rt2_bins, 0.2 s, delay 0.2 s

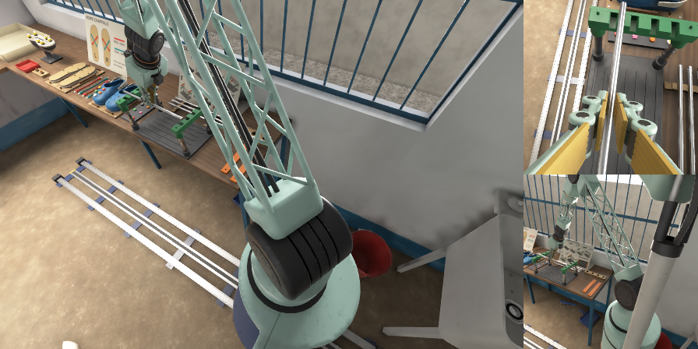R 870 -328 237, 47 -2 -88, -2 -100 1, 11. Base. Camera 17 148 843, 29 -50 -81, -86 -50 0

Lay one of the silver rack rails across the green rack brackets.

0 128 128 127 128 128 128 255 128 128 128
